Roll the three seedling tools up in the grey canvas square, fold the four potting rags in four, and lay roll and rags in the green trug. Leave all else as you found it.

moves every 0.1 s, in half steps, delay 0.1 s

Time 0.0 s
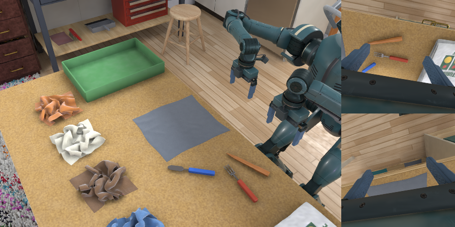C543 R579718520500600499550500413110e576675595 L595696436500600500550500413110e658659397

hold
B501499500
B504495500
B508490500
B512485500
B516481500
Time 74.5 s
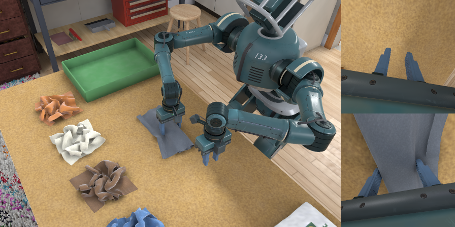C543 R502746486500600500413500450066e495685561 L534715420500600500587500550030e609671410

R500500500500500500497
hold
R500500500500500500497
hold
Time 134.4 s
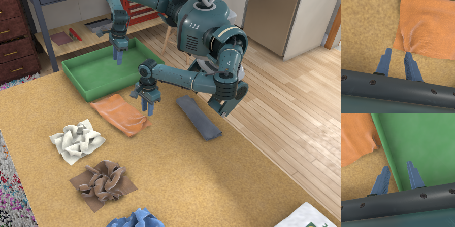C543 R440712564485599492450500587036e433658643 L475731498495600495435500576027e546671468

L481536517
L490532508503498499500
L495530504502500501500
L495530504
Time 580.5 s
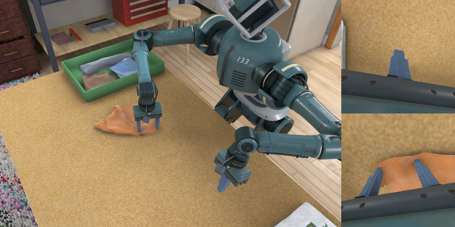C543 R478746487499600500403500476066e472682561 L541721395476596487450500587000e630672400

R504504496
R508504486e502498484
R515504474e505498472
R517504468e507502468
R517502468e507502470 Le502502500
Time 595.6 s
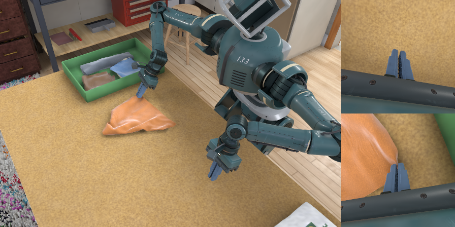C543 R464744539454587480460500592003e489678623 L533721411473595483449500586013e621668399

L464502577498500506500
L466504575498500506500
L466504573496498506500e430474502
L468504573496498506500e424472508
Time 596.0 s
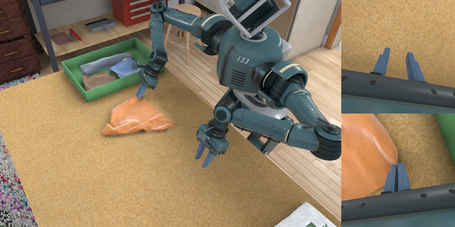C543 R464744539454587480460500592003e489679623 L525722427468593480448500586034e606663398

L468504573498498506500e422474512
L470506569498498506500
L472506567496498506500
L472506565
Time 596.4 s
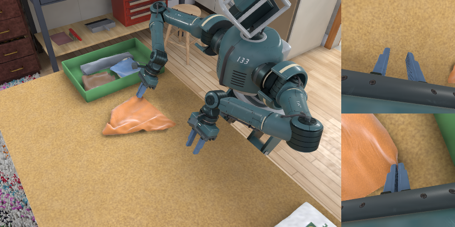C543 R464744539454587480460500592003e489679623 L518723443465591477447500585034e589658401

L474508567498500504500
L474510565e423488534
L476512565498500502500e425488538
L478512565498500502500e427494542
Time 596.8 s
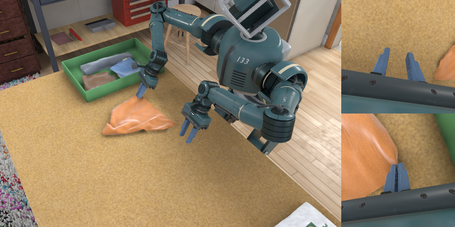C543 R464744539454587480460500592003e489679623 L513725456463590476447500585034e575657406

L478514563498500504500e431500544
L480516561e435504546
L480518563500500504500e437508550
L482520564498498504500
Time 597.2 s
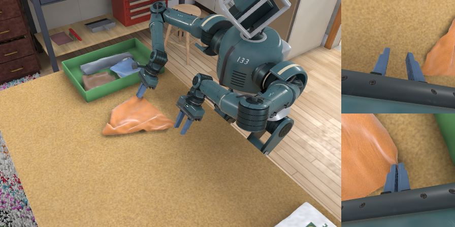C543 R464744539454587480460500592003e489679623 L509728471461589475447500585034e560656416

L484520562
L484522560498500502500
L484522558498500504500
L486524558
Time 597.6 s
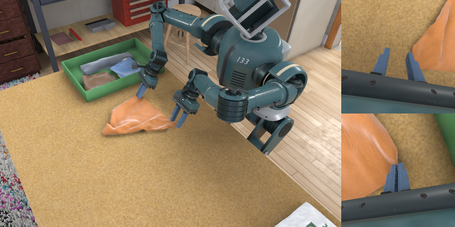C543 R464744539454587480460500592003e489679623 L505733484460587473446500584034e547659428

L488522554500500502500
L495514532500500502500
L500506512
hold
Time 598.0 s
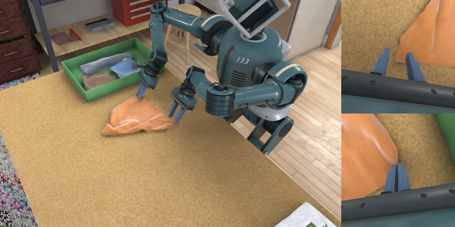C543 R464744539454587480460500592003e489679623 L504736494458587473445500584034e539663438

hold
L498506500
L496514504500502500500e496502506
L496518506
L496518506
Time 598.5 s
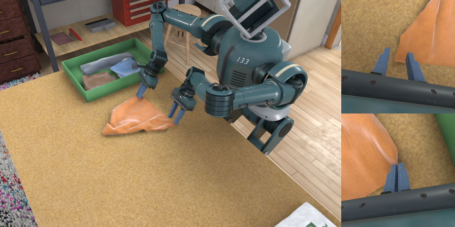C543 R464744539454587480460500592003e489679623 L503738494458587473446500584034e538664439

L496518504502500502500
L496518506502502502500
L498518506
L498516504
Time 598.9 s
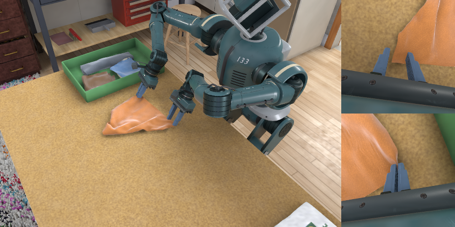C543 R464744539454587480460500592003e489679623 L502742495457587474447499585034e537666440

L498510502
hold
hold
hold
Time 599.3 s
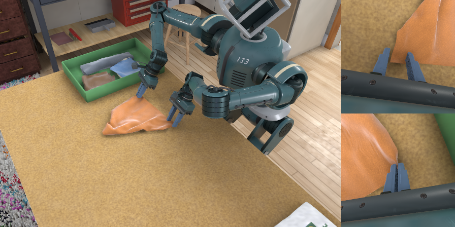C543 R464744539454587480460500592003e489679623 L502744496457587474447499585034e537667441

L498502500
L498506500
L500508502
L500508502
L500508502
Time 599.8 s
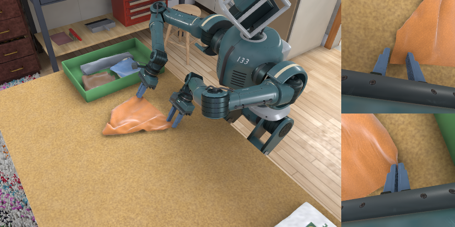C543 R464744539454587480460500592003e489679623 L502745496457587474447499585034e537668441

L500508502
hold
hold
R500500498500498500508 L500506502502502500497
R500500498 L498506502
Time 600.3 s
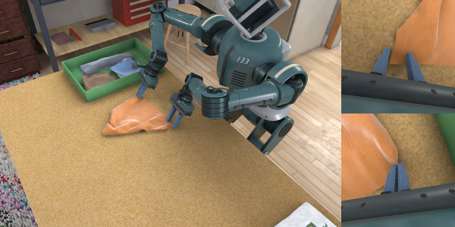C543 R464744539454587480460500592003e489679623 L502746496457586474447498585033e536669441

R500500498 L500504502500500498497
hold
R500500498 L500504500500500498497
R502500498500498500500 L500504502
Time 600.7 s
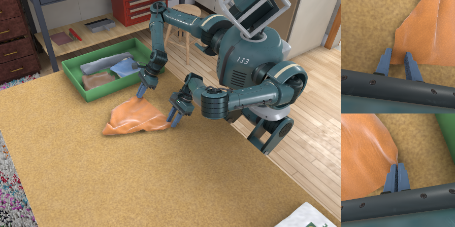C543 R464744538454587479459500591003e489679623 L501746497456586475447498585028e536669441

L500504502500500498497
hold
R502500498 L500504500498500500497
L498504502
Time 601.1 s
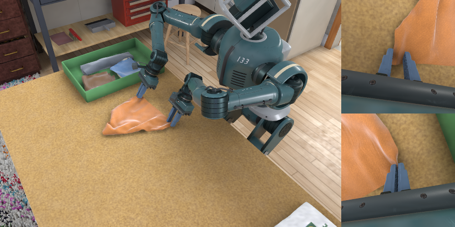C543 R464744538454586479458500591003e489679623 L501746497457587475447498585022e536669442

R500500498500498500500 L498504502500500498497
R500500498
L500504500500500500497
R502500498
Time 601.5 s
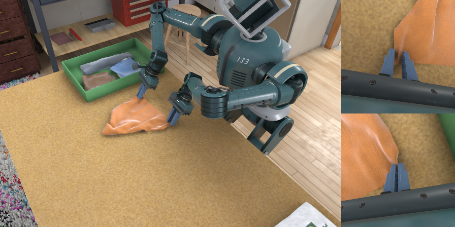C543 R465744538455586479457500590003e489679623 L501746498457587475447498585013e536669442

L500504500500500498497
R500500498500498500500 L498504502
R500500498 L498504502500500500497
R500500498
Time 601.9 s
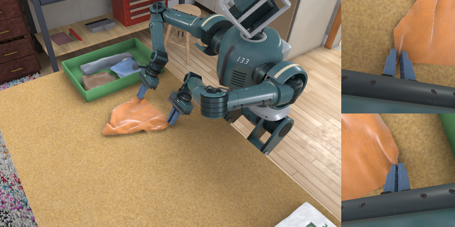C543 R465744537455586478457500590003e489679622 L501746498457587475447498585010e536669442

R502500498 L500504500498500498497
hold
L500504500500500500500
hold
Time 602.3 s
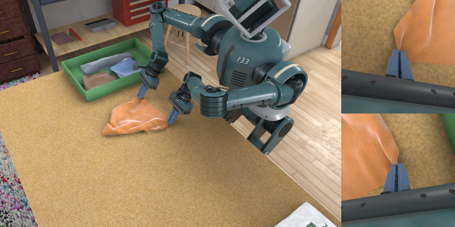C543 R465744537455586478457500590003e488679622 L500746498457587475447499585002e536669443

hold
R500502500500498500506 L500502500500500498506
hold
R500500500 L500500500
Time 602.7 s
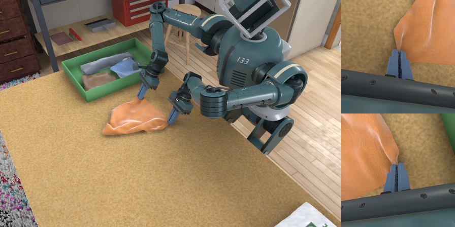C543 R465744537455586478456500590003e489679622 L501746498457587475447499585003e536669443

hold
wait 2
R496488496 L492486496
R492476494500498500500 L484472490
R490470492500496500500 L482466485
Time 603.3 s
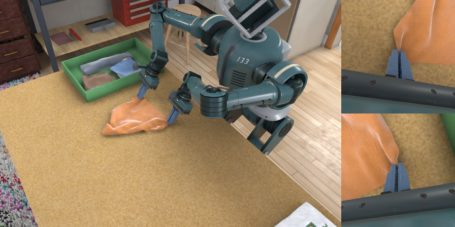C543 R465742536455586478456500590003e488678622 L499744498457587475447498585003e536667442

R492472492500496500500 L482468485
R492470490500496500500e496484496 L482466483498500500500e510474490
R492468488500496500500 L485464482e512472488
R492466488500496500500 L486464484
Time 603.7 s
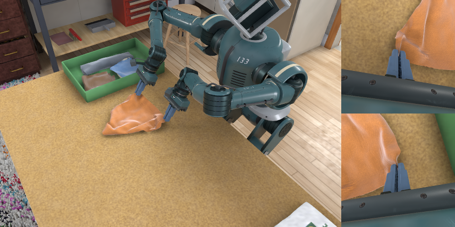C543 R463736535456586477453500588003e488676622 L496737495457587474447499585003e538664440

R494466488500496500500 L486464484
R494462486500496500500 L487462482
R494464486 L489460480
R494460486500498500500 L489458478498500500500
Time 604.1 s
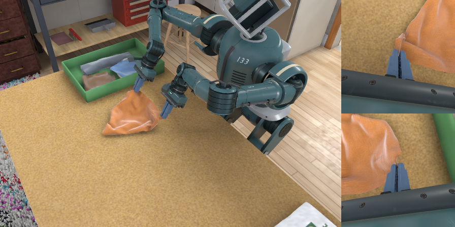C543 R462728532456587475451500587003e487674621 L493729491457587474447499585003e541659437

R494460484500496500500 L489458478
R495456480 L487456476
R497454476500498500500 L487454472500502500500
R499452474500498500500e489472476 L489452470
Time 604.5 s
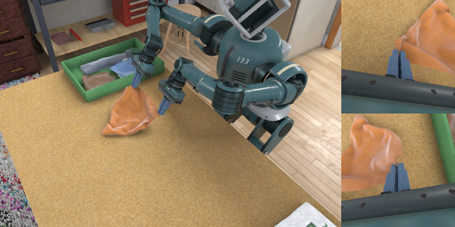C543 R460719528457587474449500586003e486670618 L490720486457586473447500585003e545655433

R499452472500498500500e489470476 L491450468500502500500
R499450472500498500500e489472474 L493450468
R501450470500498500500 L495450466500502500500
R503450470500496500500 L497452468
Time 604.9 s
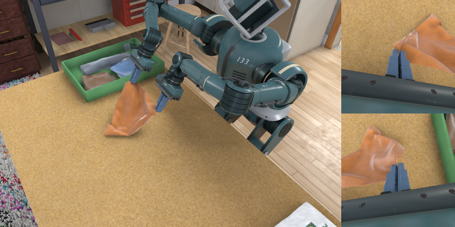C543 R460707522457587474448500585003e482663610 L488708478457587474449500586003e552650427

R505452472 L501452470
R507452474500498500500 L505454472500502500500
R511454474 L507454474
R513452476500498500500 L511454474
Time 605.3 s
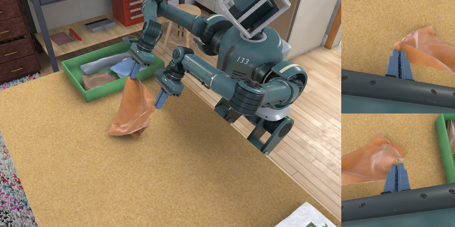C543 R462697515458587473446500584003e481658604 L489697471457587475450500587003e558646423

R515452476 L517452476e530476489
R519450477 L519450477
R523448475e503464472 L521448477
R525448475e505462472 L525448475
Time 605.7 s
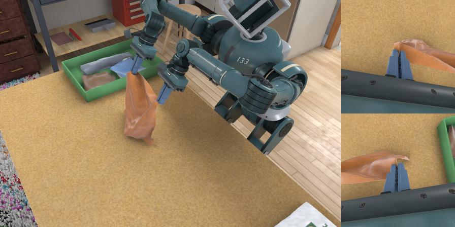C543 R465687511458587473445500584003e480653600 L492688466457587475450500587003e563643421

R527450477500498500500 L527450475
R527452479 L527452477
R529454479 L527456479
R529462481 L527460483
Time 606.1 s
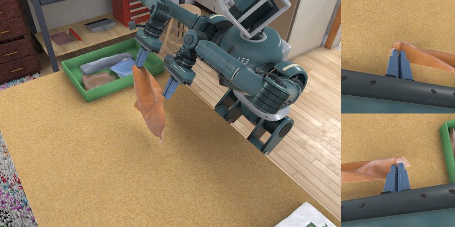C543 R471676506459587472445500583003e481646593 L497677461457587475450500587003e570640418

R526466485 L524466485
R524476491 L524476489
R524484495500498500500 L522484493
R524490499 L522492497
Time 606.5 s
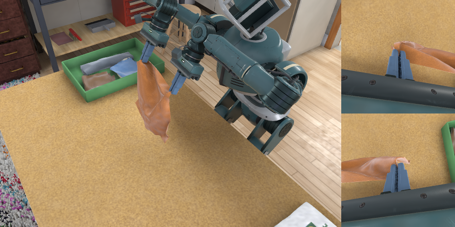C543 R477668502459587472445500583003e483640588 L503669457457587475450500587003e577638415

R524494501 L522496501
R526498503 L524496505
R528498505 L528498507
R530498509 L532498509
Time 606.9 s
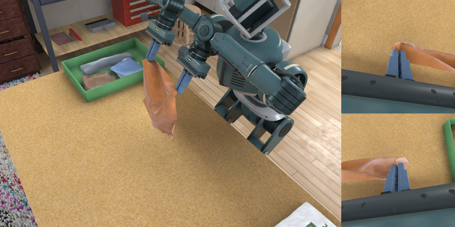C543 R483667503459587472444500583003e484639588 L509668458457587475450500587003e580637414

R534498511 L534498511
R534498513 L534498513
R534498515e512486508 L536500515
R536500517500500500500 L536500517
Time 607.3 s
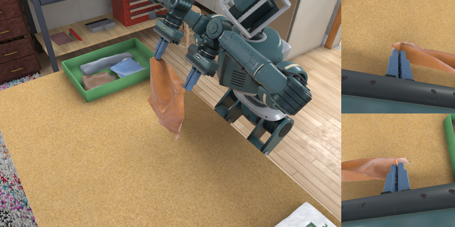C543 R490667505459587472444500583003e486636589 L516667460456586475450500587003e583636414

R534500517 L536500517
R522500511 L522500511
hold
hold
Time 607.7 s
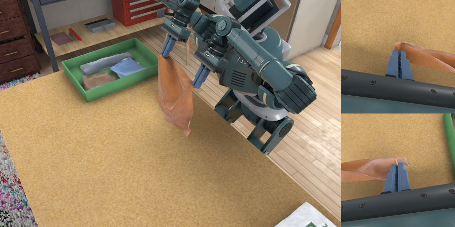C543 R496667508459587472444500583003e487635590 L522667463456586475450500587003e584635414

hold
hold
E510499
E535496
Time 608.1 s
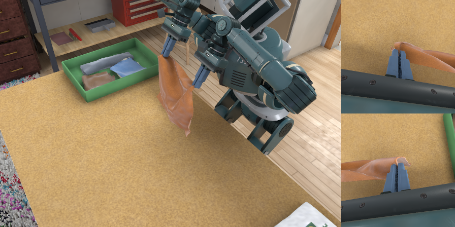C543 R496667508459587472444500583003e487635590 L522667463457587475450500587003e584635414

E567492
E591489
E596488
E577491
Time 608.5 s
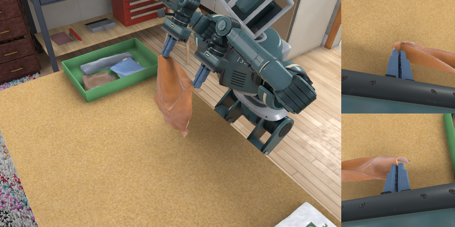C543 R496667508459587472444500583003e487635590 L522667463457587475450500587003e584635414

hold
hold
hold
hold
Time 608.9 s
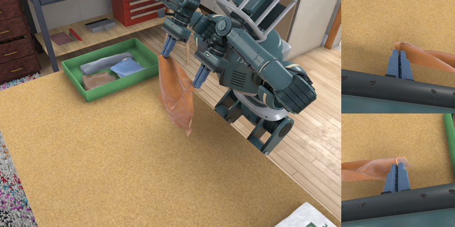C543 R496667508459587472444500583003e487635590 L522667463457587475450500587003e584635414

hold
hold
hold
hold
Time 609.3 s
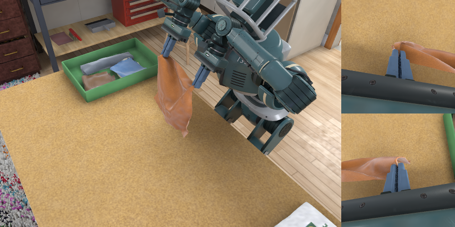C543 R496667508459587472444500583003e487635590 L522667463457587475450500587003e584635414

hold
hold
hold
hold
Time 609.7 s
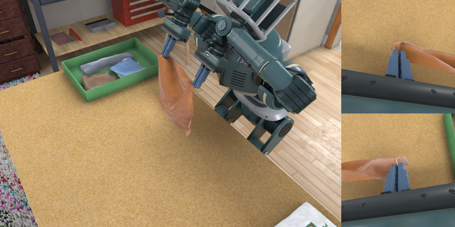C543 R496667508459587472444500583003e487635590 L522667463457587475450500587003e584635414

R509516505 L509516505
R516534509 L516534509
R517538510 L517540510e505504496
R516536509 L516538509
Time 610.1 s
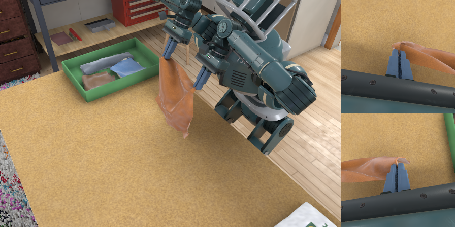C543 R498671509459587472444500583003e486636590 L524672464457586475450500587003e585636413

R512534507 L514534508
R509534508 L510532506
R506530506 L507530504
R505528503 L505530503
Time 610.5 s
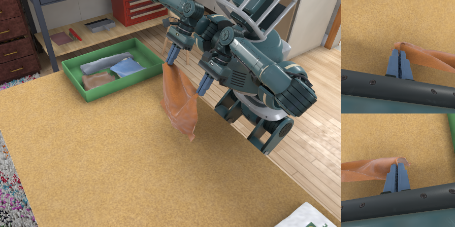C543 R500678511459587472444500583003e485638591 L526679466456586475450500587003e584637412

R504528500 L502528501
R502526501 L502524501
R500522500 L500522500
R498520499 L498522499
